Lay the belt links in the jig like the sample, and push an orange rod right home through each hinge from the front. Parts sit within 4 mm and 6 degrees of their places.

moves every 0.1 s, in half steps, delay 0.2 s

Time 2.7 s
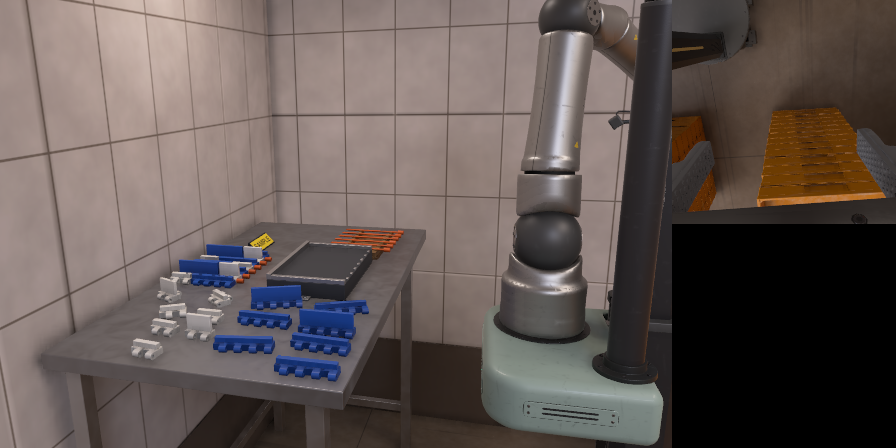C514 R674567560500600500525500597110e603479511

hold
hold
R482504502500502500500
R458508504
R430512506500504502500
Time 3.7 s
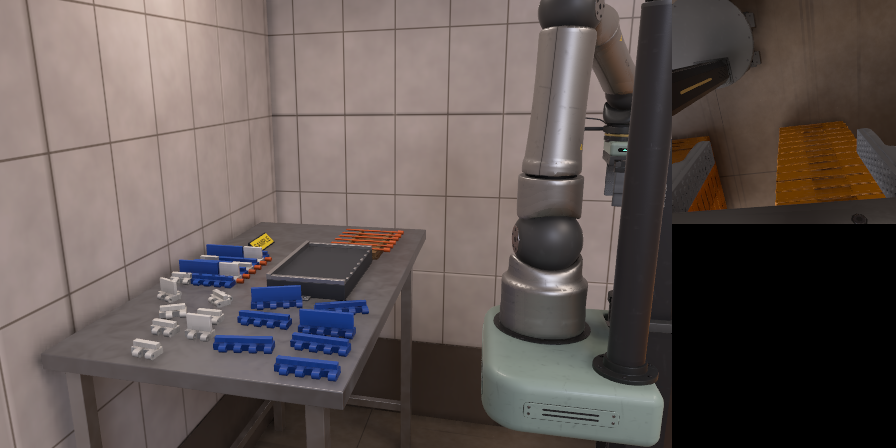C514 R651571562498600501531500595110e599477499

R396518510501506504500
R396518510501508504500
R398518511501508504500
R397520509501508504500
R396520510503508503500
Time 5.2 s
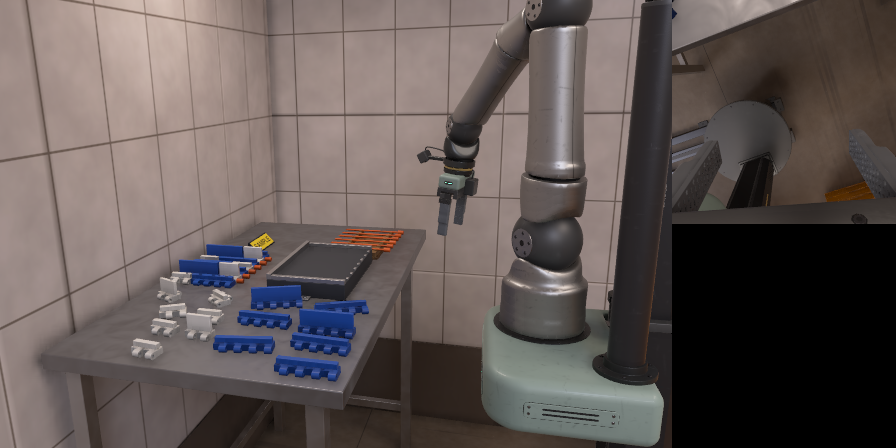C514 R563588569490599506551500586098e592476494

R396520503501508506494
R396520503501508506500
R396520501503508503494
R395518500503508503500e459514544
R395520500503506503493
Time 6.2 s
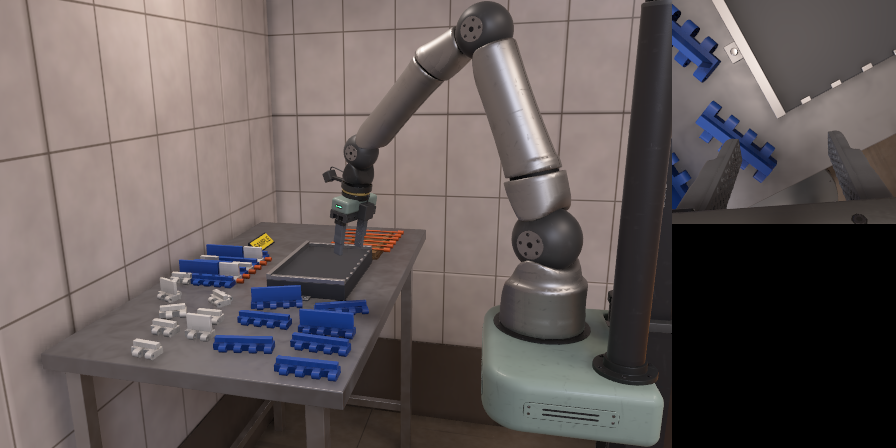C514 R507598569487598511563500578066e568483517

R397518499503508503493
R395518500503508503500
R397520497503506503492
R397520497503508503500
R397520497503508503493
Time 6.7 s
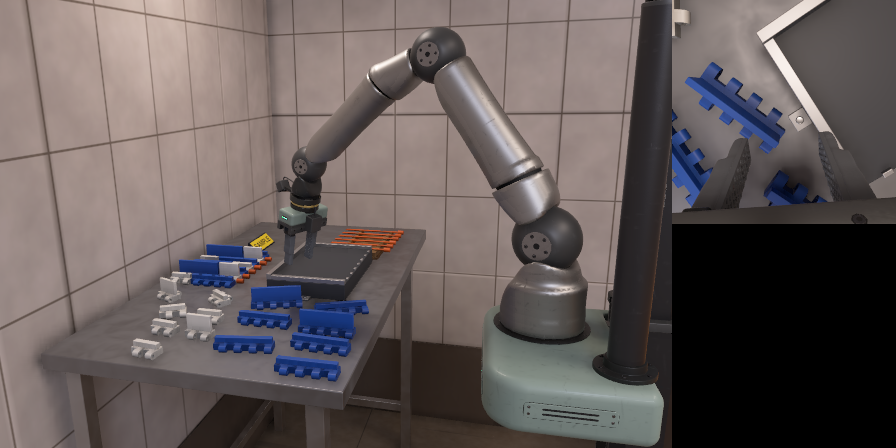C514 R475604569485598514570500572044e549493523

R397520499505508503500
R397520499505508503493
R401522498503506503500
R412524500503506503500
R434524499
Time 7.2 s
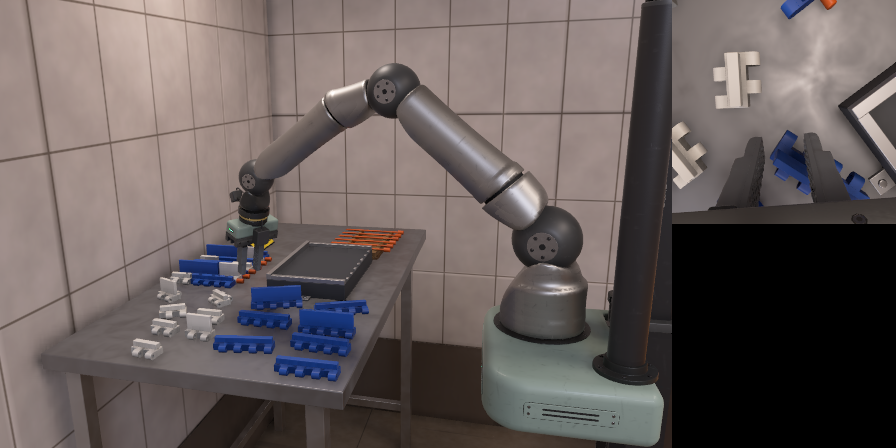C514 R446610568484597518575500566030e529508523

R458524497500502502500
R482514500500502502500
R496504501500502500497
R500498500500500500497
hold
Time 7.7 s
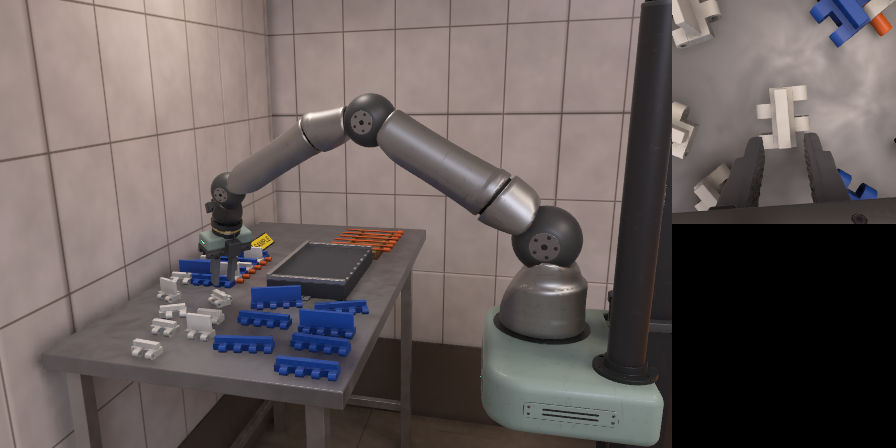C514 R433616568484597520577500564029e518521523

hold
hold
R497512505
R492522510
R491532512500502502500
R491534512
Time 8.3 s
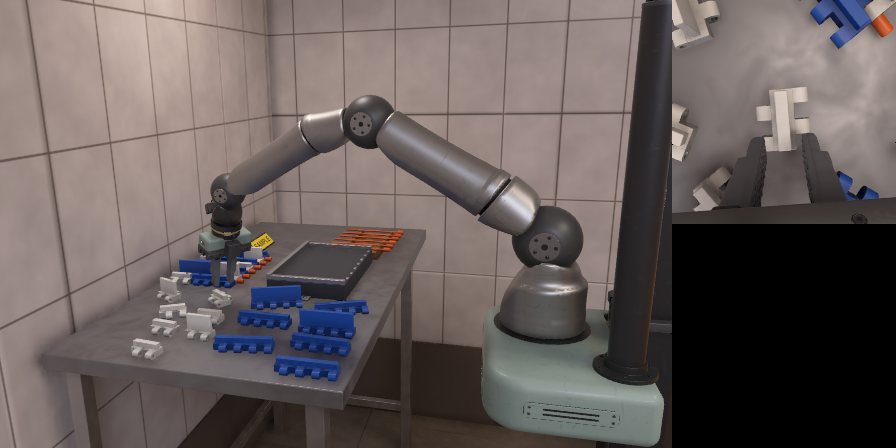C514 R432617568484597520577500564027e517522523

R492530510
R493522506
R497512503
R499506502
hold
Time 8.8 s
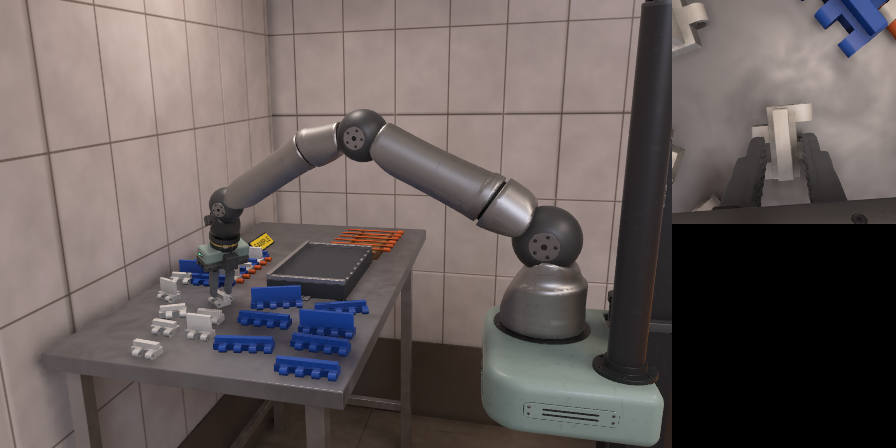C514 R430625571483597520577500563027e514529525

hold
R500500498500500500473
hold
hold
hold
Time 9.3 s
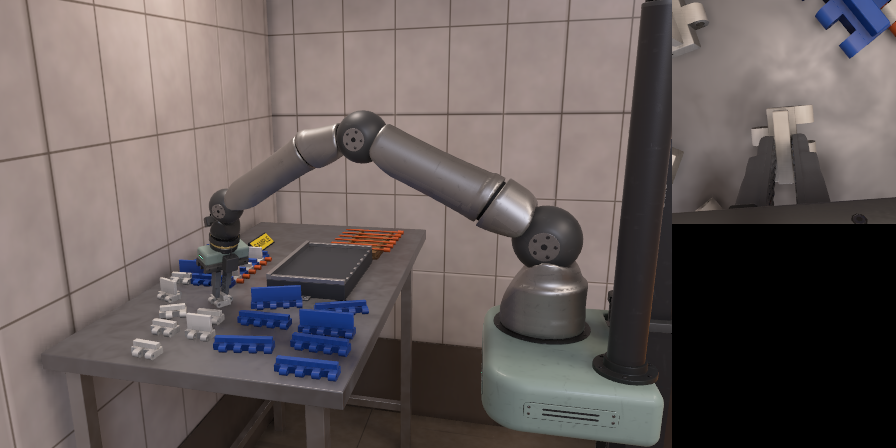C514 R430625571483596520577501563011e514529525

R500496502
R503480503
R506460507500498500500
R518442523500494500500
R533434544500490500500
R550446564500486500500
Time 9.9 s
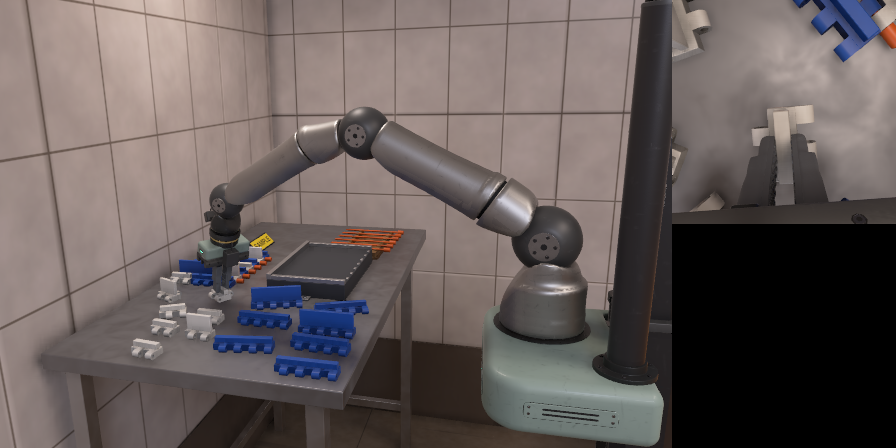C514 R431620572483596520577500564011e516527525

R558468575500482500500
R562484582500480500500
R562492584500480498500
R562494584500480498500
R564496582500480500500e551502560
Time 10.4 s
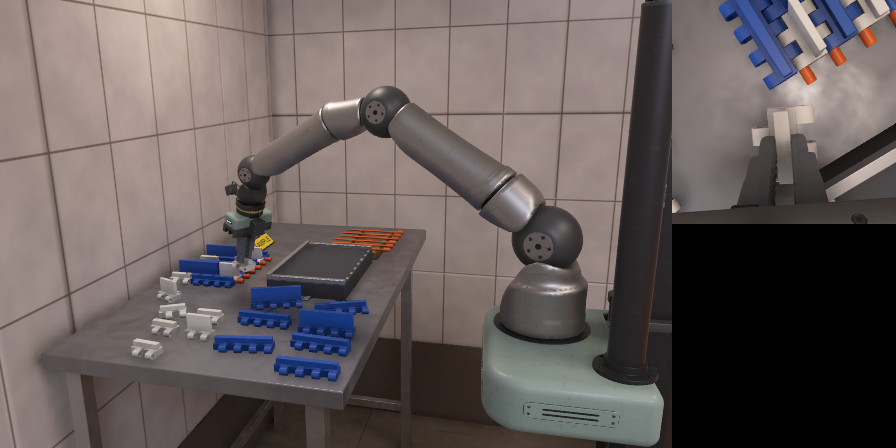C514 R444609589480596518567500574011e528518536

R564494582500480502500e552504558
R562494584500480500500e547510553
R562496582500480500500
R564496584500480500500
R562494582500480500500
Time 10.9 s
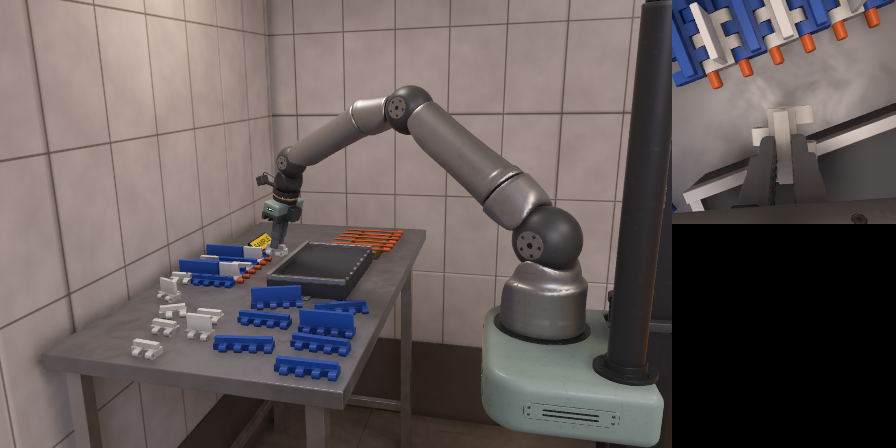C514 R462607613477597513551500586011e541519551

R560496581500480500500
R559502579500482500500
R555508571500484500500
R539518553502488500500
R522522532502492501500
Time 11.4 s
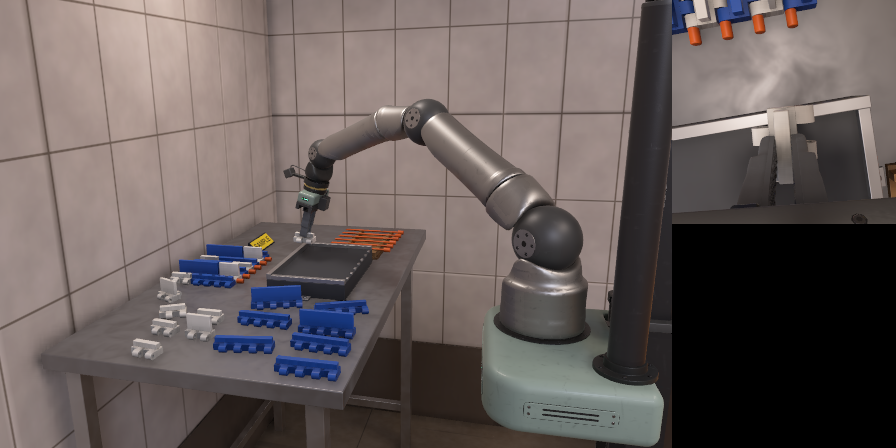C514 R477606633475597509535500594011e551527565

R509516512
R505506503500500500500
hold
hold
R498504500
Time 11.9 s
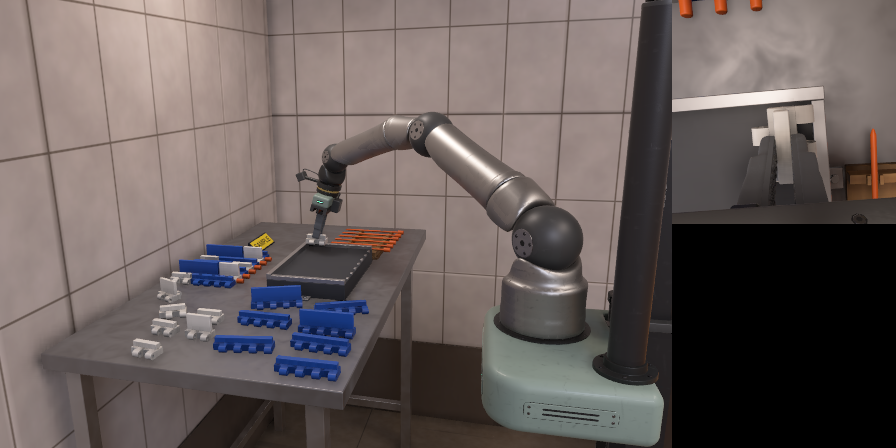C514 R485610644474596507527500596011e554533569

R498508499498500499500
R498512499
R498514500
R500518502
R500516500
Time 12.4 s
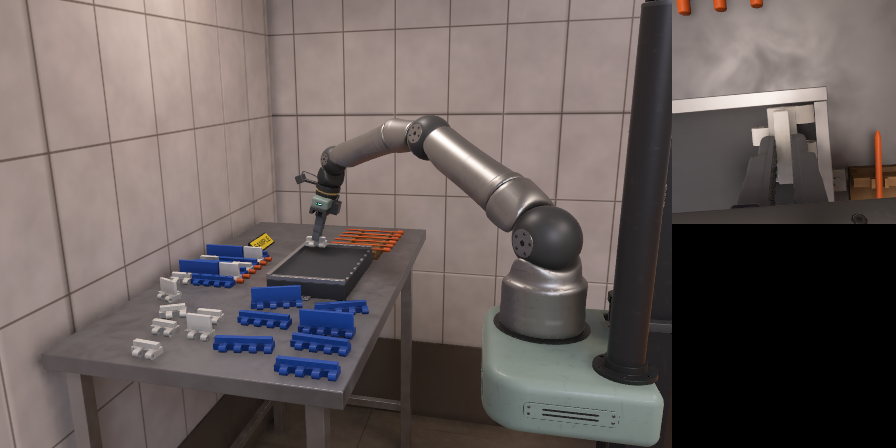C514 R485612643475597506527501596011e553535570

R500510500
hold
hold
R500500500500500500517
hold
hold
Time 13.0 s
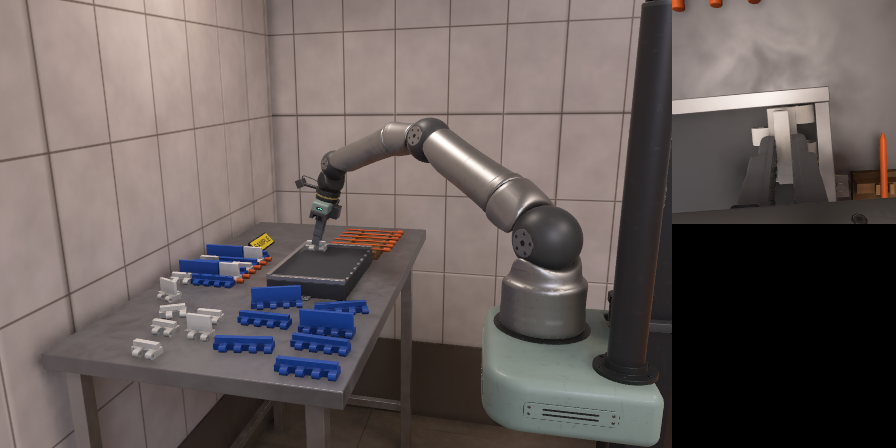C514 R485615644475597506527501596011e553536570

hold
R499492496
R502476491
R507466470500496500500
R514466437500492500500
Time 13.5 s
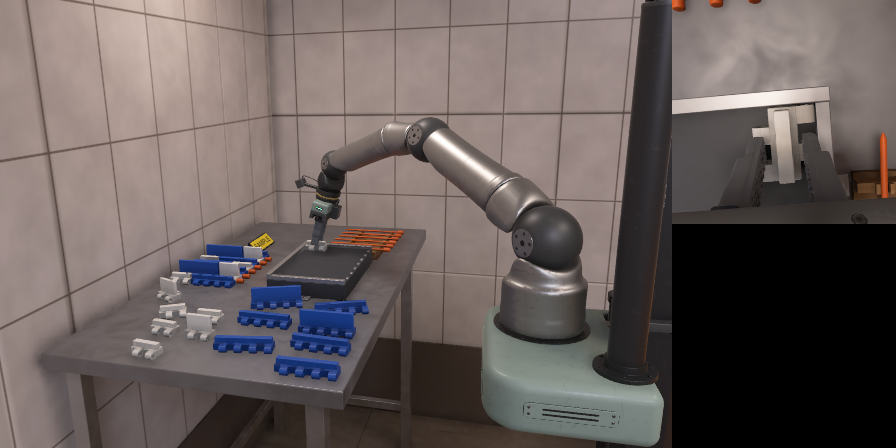C514 R485614643475597506527501596028e553535570

R517476412500488500500
R520492401500488500500
R520504401500488500500
R522506399500486500500
R521506397498486499500
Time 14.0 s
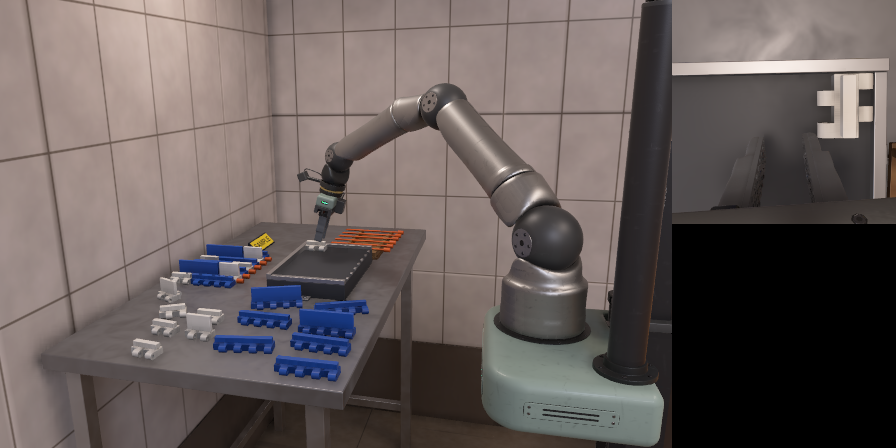C514 R488608625474596505520500598028e560516561

R522508399498488499500
R520508401500488500500
R520506399500486500500
R520506399498486500500
R522508400498488500500
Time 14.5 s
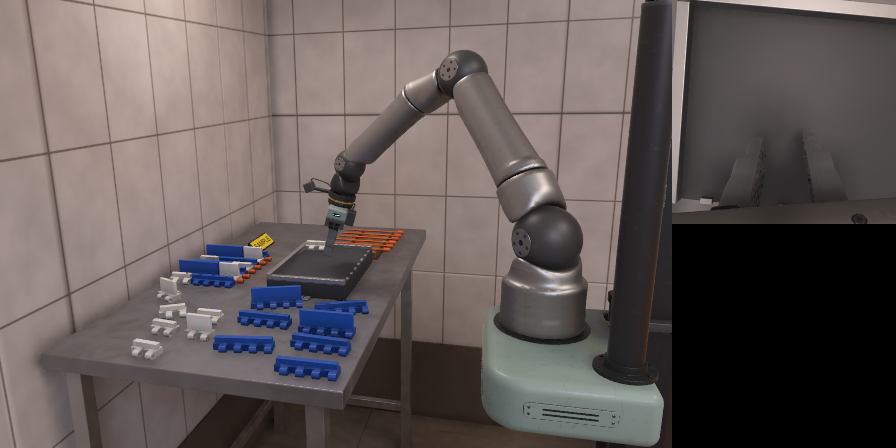C514 R494610597474596502508500600028e567500549

R522508399500488498500
R520508399500486498500
R517512404500488500500
R519516412500490500500
R514522427498490500500
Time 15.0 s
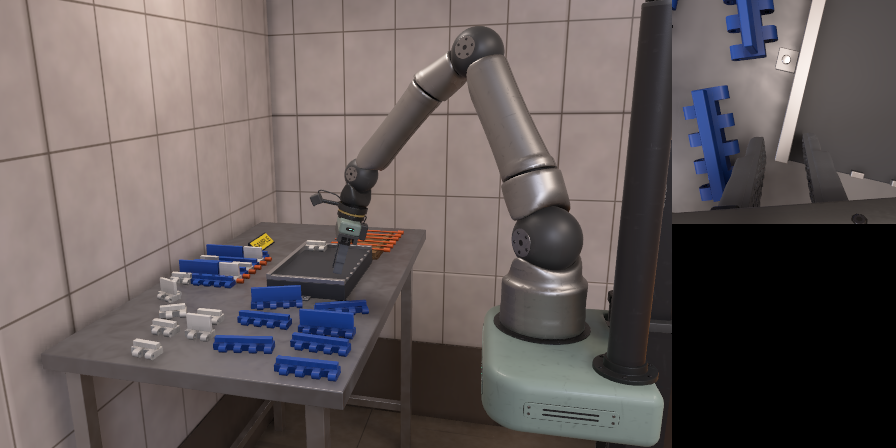C514 R500612568474597499495500600028e571491537

R510526455498494500500
R505522478500496498500
R502512491
hold
hold
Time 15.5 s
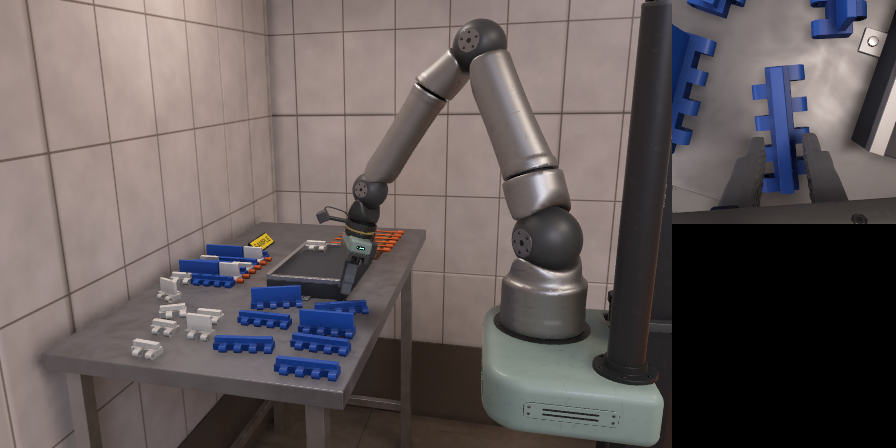C514 R504617552474597497487500599028e570489532

R498498500
hold
hold
hold
hold
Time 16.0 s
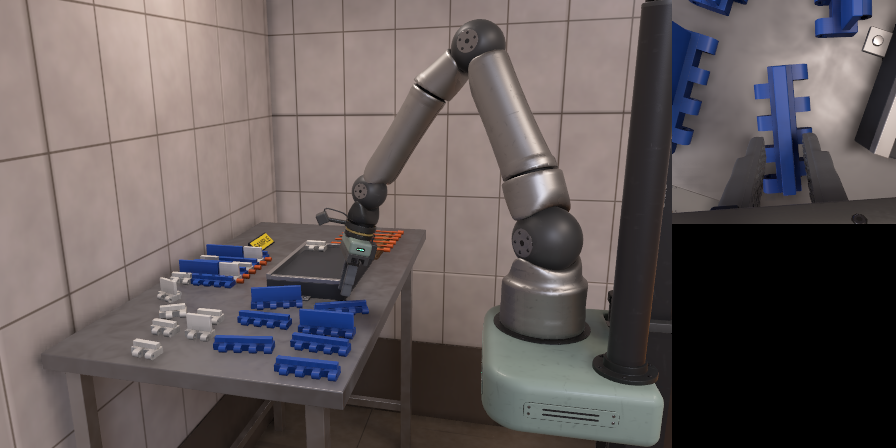C514 R504618552474597497487500599028e569489533

R496514499
R492530500
R492532500
R496526499
R496516499
R498508500
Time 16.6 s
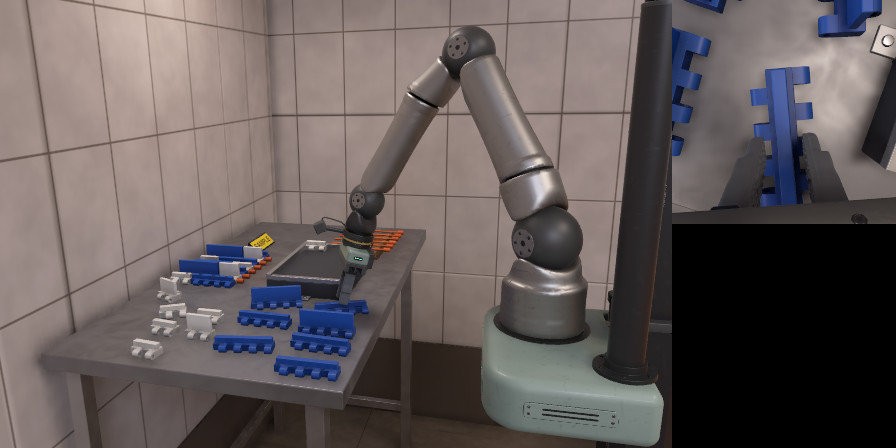C514 R502623552474597497487500599028e566492535

hold
R500500500
R500500500500500500472
hold
hold
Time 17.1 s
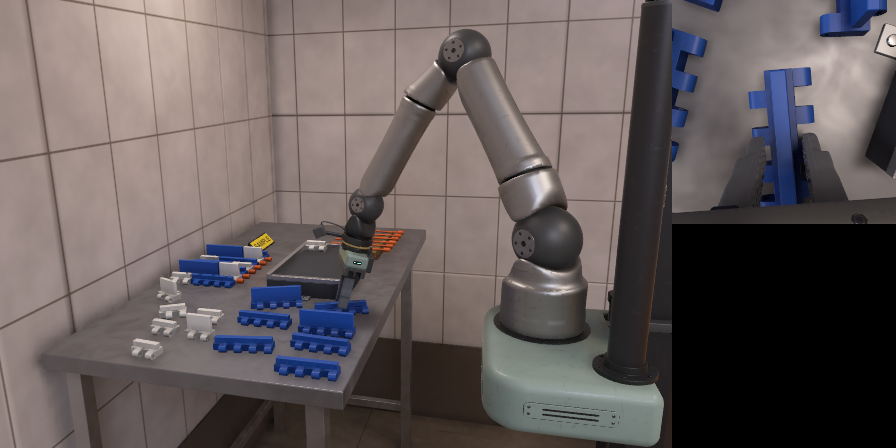C514 R502625552474597497487500599023e564493537

hold
R500496500
R500482500
R501464504500502500500
R503440520500504500500
R503424538498504500500
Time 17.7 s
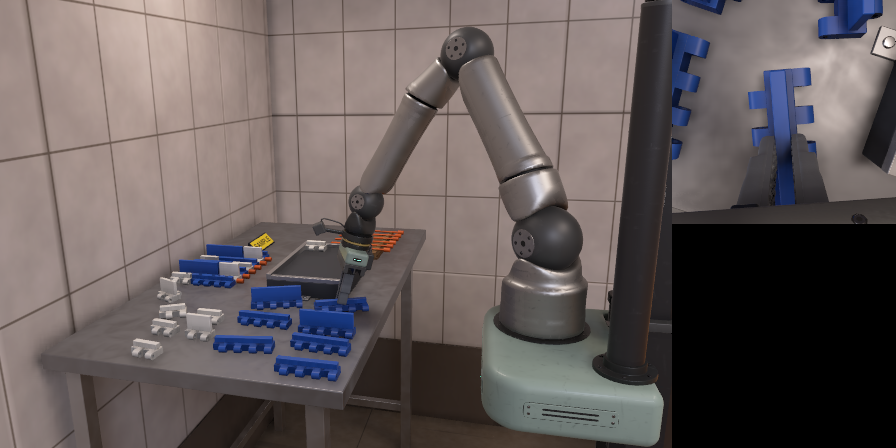C514 R502622552475597497488500599011e565492536

R506436562498508500500
R507458585500512500500e526502516
R508480597500514502500
R511494602500514502500
R511502602500514500500
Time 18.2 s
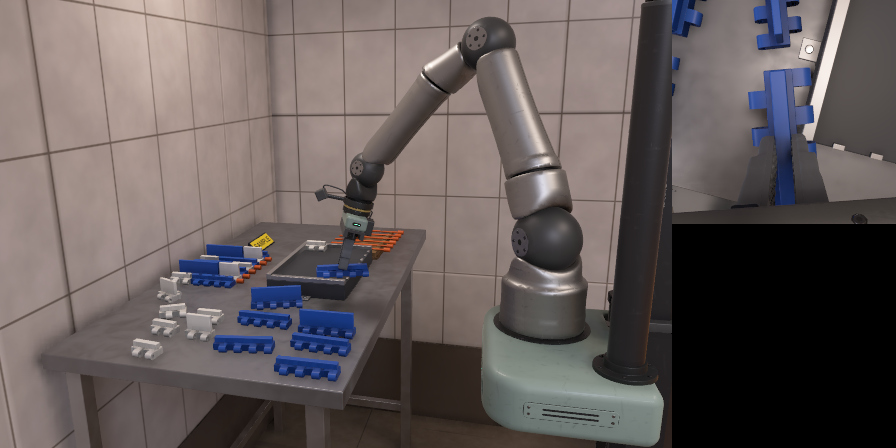C514 R503607568474597498496500600011e574488533

R509502603502514500500
R509502603502514500500
R511502600500514500500
R511502602500514500500
R509502601502514500500
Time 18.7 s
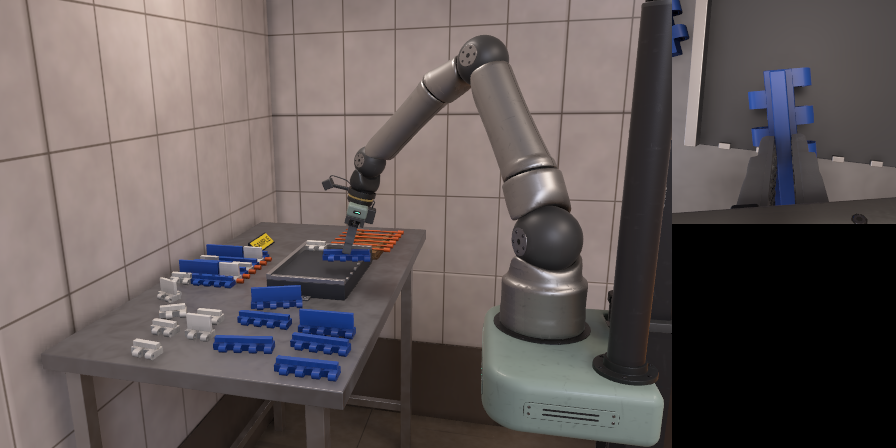C514 R506607597474597502509500600011e575495545

R509502601502512500500
R508504599500512502500
R506506595500514502500
R499506586502512500500
R490508564502508500500
